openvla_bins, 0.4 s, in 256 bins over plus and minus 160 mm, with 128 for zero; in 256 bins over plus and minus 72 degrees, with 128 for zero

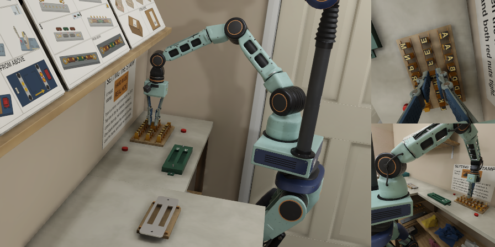R -144 -14 2219, -10 93 35, -98 -16 14, 15. Base. Camera 1665, 10 -93 -35

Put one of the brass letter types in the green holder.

151 121 88 128 128 128 21 128 128 128
